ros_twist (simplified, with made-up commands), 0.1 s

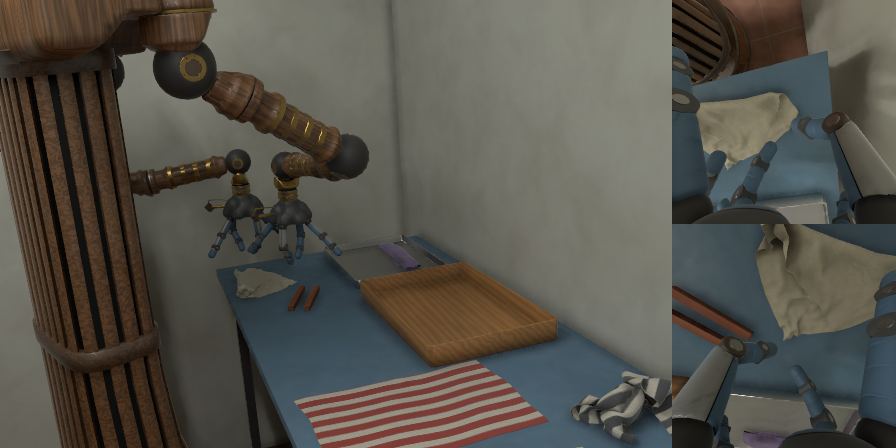R 549 123 90, 0 0 -100, 86 51 0, 34, tips 0 -27 179, 146 0 158, 0 26 179, -146 0 157. L 511 331 89, -1 0 -100, -16 99 0, 36, tips 0 28 179, 145 0 158, 0 -28 179, -146 0 157. Base. Camera -579 -1548 725, 59 76 -26, 77 -63 -8

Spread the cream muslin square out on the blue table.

right_twist: {linear: {x: -0.026, y: 0.025, z: -0.008}, angular: {x: -0.01, y: 0.00, z: 0.63}}
right_gripper: {position: 0.034}
right_thumb: {thumb_x: 0.000, thumb_y: 0.000, thumb_z: 0.000}
right_index: {index_x: 0.000, index_y: 0.000, index_z: 0.000}
right_middle: {middle_x: 0.000, middle_y: 0.000, middle_z: 0.000}
right_ring: {ring_x: 0.000, ring_y: 0.000, ring_z: 0.000}
left_twist: {linear: {x: 0.055, y: -0.014, z: 0.007}, angular: {x: 0.00, y: 0.00, z: 0.00}}
left_gripper: {position: 0.036}
left_thumb: {thumb_x: 0.000, thumb_y: 0.000, thumb_z: 0.000}
left_index: {index_x: 0.000, index_y: 0.000, index_z: 0.000}
left_middle: {middle_x: 0.000, middle_y: 0.000, middle_z: 0.000}
left_ring: {ring_x: 0.000, ring_y: 0.000, ring_z: 0.000}
cmd_vel: {linear: {x: 0.000, y: 0.000}, angular: {z: 0.00}}
